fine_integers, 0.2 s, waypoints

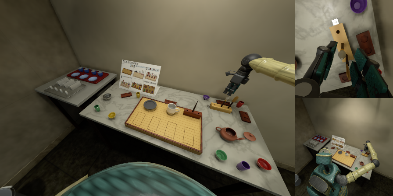R 907 -326 190, 0 0 -100, 81 -58 0, 38. Base. Camera 128 31 653, 69 28 -67, 38 -93 0
90724,-32585,19030,27897,14393,62,3799,0,0,0

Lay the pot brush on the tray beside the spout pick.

90825,-32560,14415,27974,14310,83,3800,1,1,-4
